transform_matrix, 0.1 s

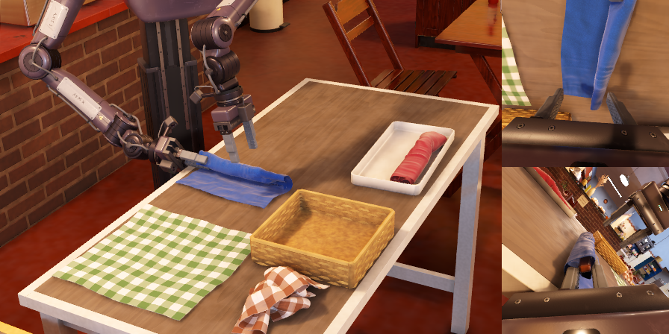R 453 -68 29, 78 63 -2, 39 -45 81, 18. L 589 -9 107, 17 13 -98, -63 78 0, 72. Base. Camera 2163 -546 905, -84 30 -45, 36 93 -6
right matrix: -0.497 0.387 0.777 0.453 0.634 -0.450 0.630 -0.068 0.593 0.805 -0.022 0.029; gripper: 0.018
left matrix: -0.760 -0.629 0.166 0.589 -0.614 0.778 0.134 -0.009 -0.214 -0.001 -0.977 0.107; gripper: 0.072
base: 0.000 0.000 0.000

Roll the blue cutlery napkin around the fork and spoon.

right matrix: -0.441 0.453 0.775 0.455 0.559 -0.537 0.632 -0.070 0.703 0.711 -0.016 0.029; gripper: 0.010
left matrix: -0.759 -0.630 0.166 0.589 -0.615 0.777 0.135 -0.009 -0.214 0.000 -0.977 0.107
